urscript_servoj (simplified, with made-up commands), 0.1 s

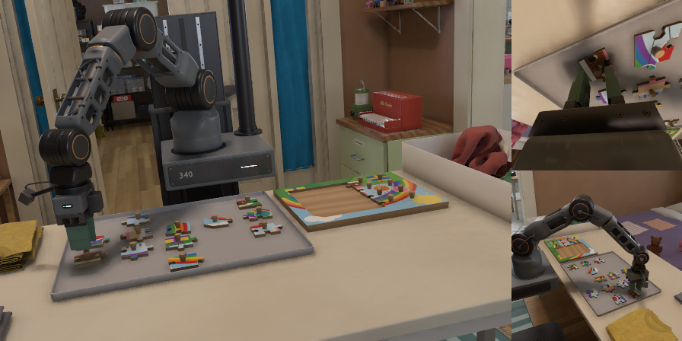R joints 31 50 82 1 47 67, 536 -274 51, 0 0 -100, -99 15 0, 27. Torso joints 485. Base. Camera 1554 -85 424, -95 16 -26, 19 98 -9
servoj([0.5367, 0.8693, 1.4358, 0.0095, 0.8260, 1.1748])
rq_move(182)
set_torso([0.485])
set_base([0.000, 0.000, 0.0000])

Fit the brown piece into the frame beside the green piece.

servoj([0.5365, 0.8736, 1.4335, 0.0096, 0.8239, 1.1750])
set_base([0.000, 0.000, 0.0001])
